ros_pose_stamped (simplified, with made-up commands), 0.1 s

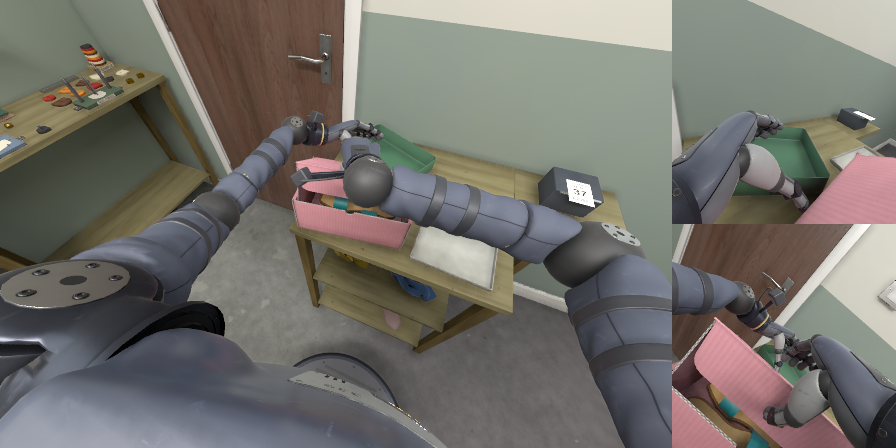R 523 166 195, 37 16 -92, 84 35 40, 70, tips 15 5 124, 21 89 126, 4 89 125, -12 90 122, -27 91 108. L 700 169 129, 0 -82 -57, -94 20 -29, 96, tips 14 9 123, 21 -106 124, 4 -106 125, -13 -107 121, -28 -103 103. Base. Camera 117 28 585, 53 23 -82, 39 -92 0
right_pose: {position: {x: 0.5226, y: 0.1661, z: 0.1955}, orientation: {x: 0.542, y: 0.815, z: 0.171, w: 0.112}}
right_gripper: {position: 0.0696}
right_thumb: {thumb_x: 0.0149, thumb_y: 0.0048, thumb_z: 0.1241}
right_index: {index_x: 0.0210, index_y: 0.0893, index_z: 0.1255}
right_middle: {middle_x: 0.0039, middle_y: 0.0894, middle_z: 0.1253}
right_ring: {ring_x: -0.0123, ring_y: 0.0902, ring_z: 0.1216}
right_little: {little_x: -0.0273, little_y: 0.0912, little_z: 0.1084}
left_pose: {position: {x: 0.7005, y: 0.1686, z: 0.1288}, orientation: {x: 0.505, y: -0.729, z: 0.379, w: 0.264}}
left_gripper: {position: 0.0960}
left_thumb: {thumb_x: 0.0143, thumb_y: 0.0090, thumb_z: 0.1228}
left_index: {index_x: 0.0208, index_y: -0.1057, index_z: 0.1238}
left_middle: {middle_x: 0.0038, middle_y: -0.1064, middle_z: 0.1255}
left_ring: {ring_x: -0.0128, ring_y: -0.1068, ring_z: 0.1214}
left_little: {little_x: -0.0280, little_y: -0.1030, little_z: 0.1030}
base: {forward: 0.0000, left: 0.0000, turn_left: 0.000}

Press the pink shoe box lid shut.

right_pose: {position: {x: 0.5250, y: 0.1657, z: 0.1956}, orientation: {x: 0.542, y: 0.815, z: 0.173, w: 0.115}}
right_gripper: {position: 0.0547}
right_thumb: {thumb_x: 0.0140, thumb_y: 0.0086, thumb_z: 0.1252}
right_index: {index_x: 0.0210, index_y: 0.0895, index_z: 0.1255}
right_middle: {middle_x: 0.0039, middle_y: 0.0896, middle_z: 0.1253}
right_ring: {ring_x: -0.0123, ring_y: 0.0909, ring_z: 0.1216}
right_little: {little_x: -0.0272, little_y: 0.0911, little_z: 0.1085}
left_pose: {position: {x: 0.6994, y: 0.1686, z: 0.1288}, orientation: {x: 0.506, y: -0.728, z: 0.377, w: 0.266}}
left_thumb: {thumb_x: 0.0179, thumb_y: 0.0160, thumb_z: 0.1205}
left_index: {index_x: 0.0207, index_y: -0.1066, index_z: 0.1239}
left_ring: {ring_x: -0.0129, ring_y: -0.1070, ring_z: 0.1213}
left_little: {little_x: -0.0284, little_y: -0.1040, little_z: 0.1017}
base: {forward: 0.0001, left: 0.0000, turn_left: 0.000}
